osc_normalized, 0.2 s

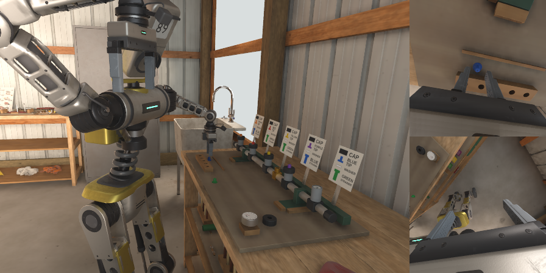R 256 -311 467, 0 0 -100, 0 -100 0, 110. L 148 550 60, 0 0 -100, 54 -84 0, 35. Base. Camera 598 -825 499, -32 92 -23, 94 33 2

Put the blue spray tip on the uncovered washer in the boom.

[0.000, 0.000, 0.000, 0.000, 0.000, 0.000, -1.00, -0.007, -0.001, -0.061, 0.000, 0.000, 0.000, 0.37, 0.000, 0.000, 0.000]
